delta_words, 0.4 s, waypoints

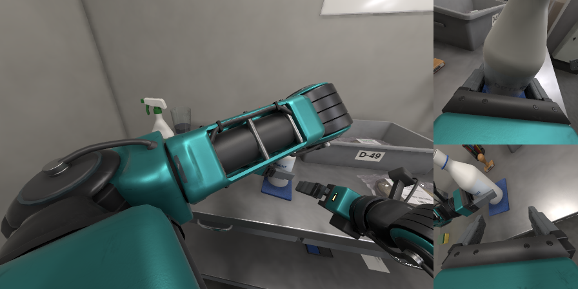R 261 310 260, 1 61 79, 85 41 -33, 94. L 243 347 424, 95 31 1, 1 0 -100, 75. Camera 417, 0 51 86, 100 0 0

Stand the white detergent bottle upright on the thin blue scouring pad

L right 0 tipleft 1 open 19
